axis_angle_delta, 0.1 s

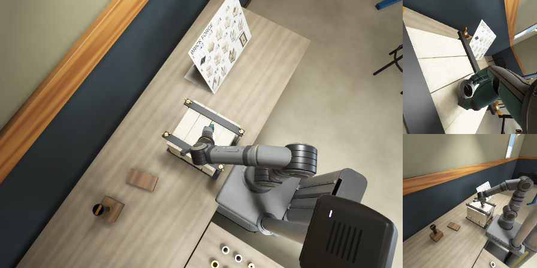R 326 -15 221, -15 -8 -99, 37 -93 2, 42, tips 12 17 104, 16 72 107, 3 71 105. Base. Camera 219 234 1243, 14 -23 -96, -86 -51 0

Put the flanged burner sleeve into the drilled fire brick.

position: 0.0 0.0 0.0; gripper: 2.8; thumb: 0.0 0.5 -0.1; index: 0.0 -0.2 0.0; middle: 0.0 -0.4 -0.1
base: 0.0 0.0 0.0
